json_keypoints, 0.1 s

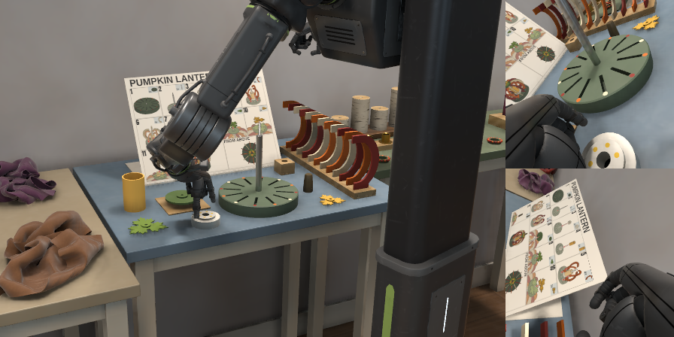R 573 -327 1112, 0 0 -100, 82 58 0, 15, tips 14 20 91, 15 59 92, 6 37 62, -8 34 55, -18 33 50. L 384 181 844, -15 -9 -98, -49 87 0, 58, tips 13 9 104, 13 -88 104, 5 -37 62, -8 -34 55, -18 -33 50. Base. Camera -771 1034 1472, 71 -61 -35, -65 -76 1
{"right": {"points": [572.7, -326.1, 1232.4, 558.5, -336.7, 1112.5, 587.4, -316.3, 1112.4], "thumb": [13.8, 19.8, 90.6], "index": [14.6, 58.9, 91.8], "middle": [5.6, 36.7, 62.3], "ring": [-8.4, 33.8, 55.2], "little": [-18.3, 33.1, 50.2]}, "left": {"points": [402.0, 191.0, 962.5, 364.7, 214.7, 844.3, 403.4, 146.7, 844.4], "thumb": [12.9, 8.6, 103.9], "index": [13.2, -87.7, 104.3], "middle": [4.8, -36.9, 62.2], "ring": [-8.3, -33.8, 55.4], "little": [-17.7, -32.9, 50.0]}, "base": [0.0, 0.0, 0.000]}

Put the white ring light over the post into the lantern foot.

{"right": {"points": [572.8, -326.2, 1232.4, 558.4, -336.9, 1112.4, 587.6, -316.3, 1112.3], "thumb": [13.3, 20.0, 90.6], "index": [14.7, 58.2, 91.7], "ring": [-8.4, 33.8, 54.4], "little": [-18.2, 33.1, 50.3]}, "left": {"points": [401.3, 192.4, 941.0, 364.1, 216.2, 822.8, 403.0, 147.9, 822.9], "thumb": [12.8, 8.7, 104.2], "index": [13.2, -87.8, 104.6], "middle": [4.8, -36.9, 62.1], "ring": [-8.3, -33.9, 55.2], "little": [-17.6, -32.9, 49.9]}}
